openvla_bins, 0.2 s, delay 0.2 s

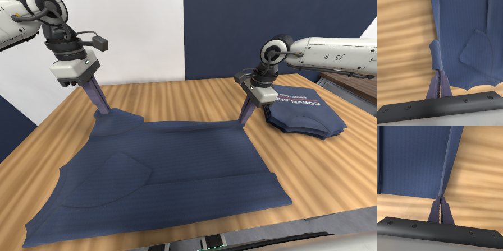R 223 -25 519, -1 66 75, -14 -74 65, 5. L -290 -58 435, 0 70 72, 14 71 -69, 5. Base. Head -8 45. Camera 408, 0 -71 -71

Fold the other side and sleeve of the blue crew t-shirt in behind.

129 134 121 135 128 128 12 131 143 112 131 128 128 11 128 128 128 128 128
